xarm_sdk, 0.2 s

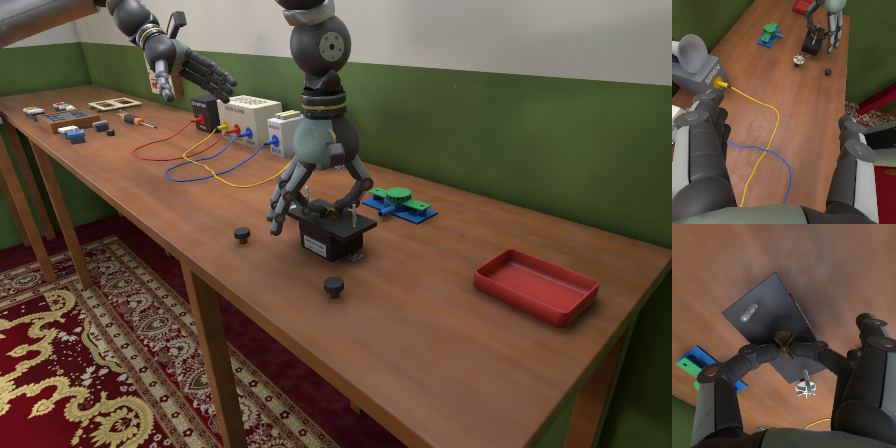R 518 -97 57, 0 0 -100, -94 35 0, 12, tips 0 -15 129, 23 84 142, 0 15 131, -23 84 142. L 485 319 190, 24 -77 -59, -93 -37 9, 126, tips 0 76 145, 23 -74 147, 0 -74 147, -23 -74 147. Base. Camera 198 -604 335, 49 75 -44, 82 -56 -5
right.set_servo_cartesian([518.5, -96.6, 57.2, 179.9, 0.2, -110.4])
right.set_gripper_position(78)
right.move_thumb(0.0, -14.7, 128.9)
right.move_index(23.0, 84.1, 141.5)
right.move_middle(0.0, 14.5, 130.7)
right.move_ring(-23.0, 84.2, 141.7)
left.set_servo_cartesian([485.0, 318.9, 190.2, 170.9, -53.0, -61.2])
left.set_gripper_position(850)
left.move_thumb(0.0, 75.8, 144.9)
left.move_index(23.0, -74.1, 146.5)
left.move_middle(0.0, -74.1, 146.5)
left.move_ring(-23.0, -74.1, 146.5)
base.move(0.0, 0.0, 0.0)

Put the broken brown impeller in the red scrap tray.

right.set_servo_cartesian([519.2, -97.1, 61.3, 179.9, 0.2, -110.4])
right.set_gripper_position(0)
right.move_thumb(0.0, 1.3, 117.3)
right.move_index(23.0, 83.2, 142.4)
right.move_middle(0.0, -13.0, 110.7)
right.move_ring(-23.0, 83.3, 142.2)
left.set_servo_cartesian([485.2, 319.0, 190.2, 171.0, -53.0, -61.2])
base.move(-0.1, -0.2, 0.0)
